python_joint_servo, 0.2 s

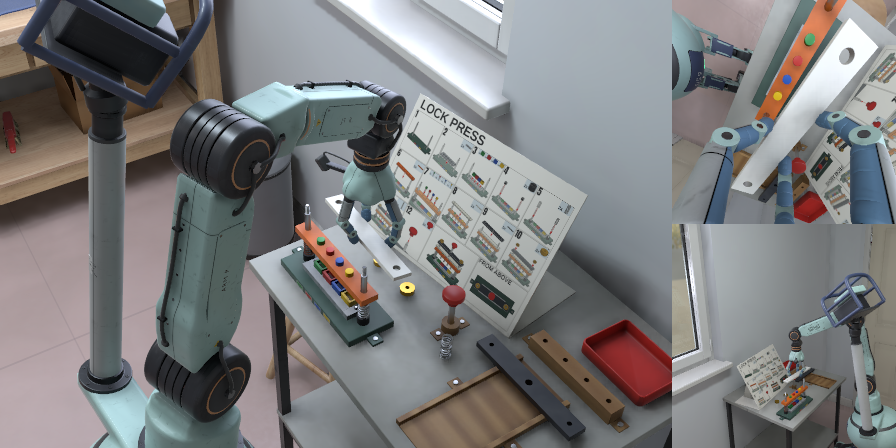R joints -15 -4 108 -2 68 20, 351 94 999, -5 1 -100, 100 -9 -5, 59, tips 0 -22 149, 37 27 148, -38 23 149. Torso joints 149. Base. Camera -353 -783 1990, 45 61 -65, 81 -59 0
arm.servo_j([-0.260, -0.075, 1.890, -0.030, 1.180, 0.355])
arm.gripper.move(0.059)
arm.move_thumb(0.000, -0.022, 0.149)
arm.move_index(0.037, 0.027, 0.148)
arm.move_middle(-0.038, 0.023, 0.149)
torso.move(0.149)
base.move(0.000, 0.000, 0.000)

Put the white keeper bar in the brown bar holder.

arm.servo_j([-0.117, -0.057, 1.916, -0.015, 1.133, 0.208])
arm.gripper.move(0.043)
arm.move_thumb(0.000, -0.008, 0.144)
arm.move_index(0.032, 0.010, 0.146)
arm.move_middle(-0.038, 0.010, 0.147)
